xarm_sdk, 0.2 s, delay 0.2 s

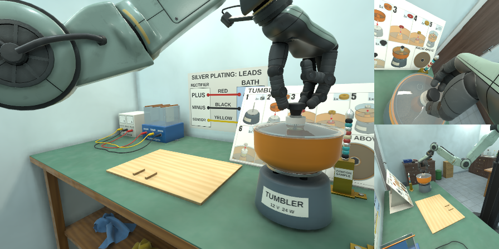R 750 -147 240, 0 -1 -100, 90 -44 0, 35, tips 20 29 149, 31 83 150, 8 83 149, -13 48 77. Camera 334 -336 272, 59 79 -18, 79 -61 -4
arm.set_servo_cartesian([750.3, -146.6, 239.8, -180.0, 0.5, 63.6])
arm.set_gripper_position(257)
arm.move_thumb(19.7, 29.1, 148.6)
arm.move_index(31.0, 83.0, 149.9)
arm.move_middle(7.8, 83.1, 149.4)
arm.move_ring(-13.3, 48.3, 76.6)

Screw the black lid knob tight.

arm.set_servo_cartesian([750.7, -148.1, 239.3, -179.8, 0.0, 96.8])
arm.set_gripper_position(259)
arm.move_thumb(19.8, 28.9, 148.6)
arm.move_index(31.0, 83.3, 150.0)
arm.move_middle(7.7, 82.9, 149.4)
arm.move_ring(-13.3, 48.6, 78.8)
